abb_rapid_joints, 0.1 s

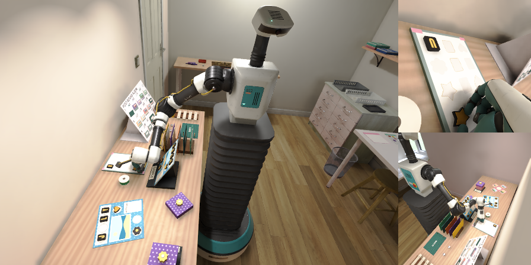R joints -23 48 92 31 -102 145, 145 -564 5, -6 9 -99, -81 -59 0, 7, tips 17 30 106, 18 62 108, 7 44 71, -10 40 63, -21 39 57. Torso joints 440. Base. Camera 948 -231 888, -81 0 -59, -6 99 9
MoveAbsJ [-23.1,48.3,91.7,31.4,-101.8,144.6], vmax, fine, tool0;
g_MoveTo 7.2;
Set_thumb [17.5,30.4,106.1];
Set_index [17.9,61.6,107.6];
Set_middle [6.6,43.6,70.8];
Set_ring [-9.8,40.2,63.2];
Set_little [-20.8,38.9,56.9];
Set_torso [440.4];
Set_base [0.0,0.0,0.0];

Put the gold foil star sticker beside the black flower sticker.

MoveAbsJ [-23.5,48.9,92.3,32.0,-101.9,145.0], vmax, fine, tool0;
g_MoveTo 0.0;
Set_thumb [18.0,34.0,104.0];
Set_index [19.0,56.8,105.3];
Set_middle [6.6,43.6,68.6];
Set_ring [-9.8,40.3,60.9];
Set_little [-20.1,39.9,54.3];
Set_base [-0.1,-0.1,0.0];
